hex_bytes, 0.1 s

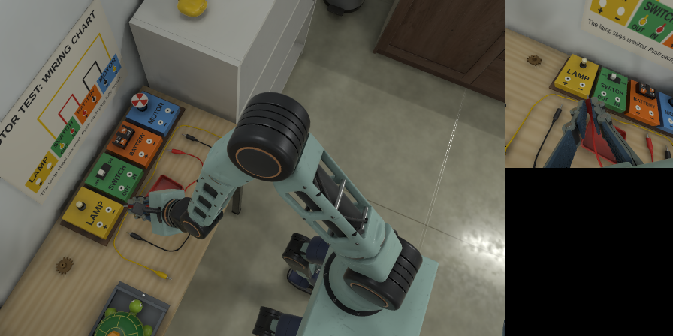R -237 1039 290, -64 72 27, -9 -42 90, 12. Base. Camera 1140, 5 93 36, 100 -5 0

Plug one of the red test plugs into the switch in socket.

7EF8657EE8127EE604FFF800800800
